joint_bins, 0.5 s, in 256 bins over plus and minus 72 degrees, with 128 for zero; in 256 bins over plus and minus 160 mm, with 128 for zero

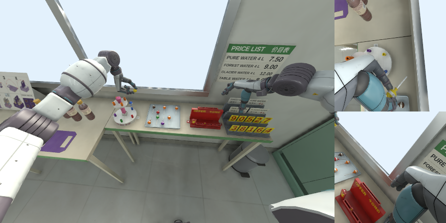R joints 61 95 -51 127 -117 44 -142, 569 -438 265, 10 2 -99, 98 15 10, 119, tips 21 -14 152, 30 130 154, 6 130 154. L joints 85 29 -58 71 72 -96 140, 862 127 190, 15 -71 -69, 22 -66 72, 9, tips 22 -38 153, 23 -78 155, 9 -56 79. Torso joints 509. Base. Camera 174 -12 679, 67 -10 -74, -15 -99 0

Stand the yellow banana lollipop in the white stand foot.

128 128 128 128 128 128 128 255 128 128 128 128 128 128 128 128 128 125 126 146 84 158 117 124 0 128 128 128 128 128 128 128 128 128 128 128 128 128
